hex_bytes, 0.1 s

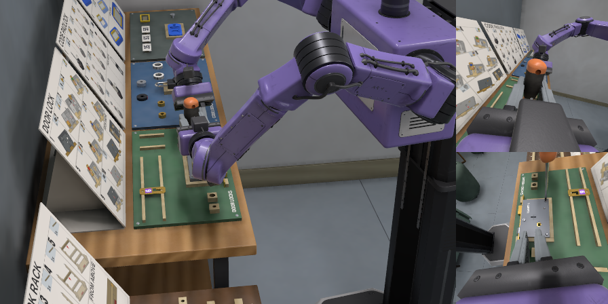R -82 928 1644, 20 71 -68, -96 0 -29, 16. L -94 823 1518, -24 6 97, 97 0 24, 33. Base. Camera 993, -1 51 86, 100 1 0

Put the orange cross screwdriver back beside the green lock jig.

800800800800800800D5080680380085E7FF7F8C23800800800
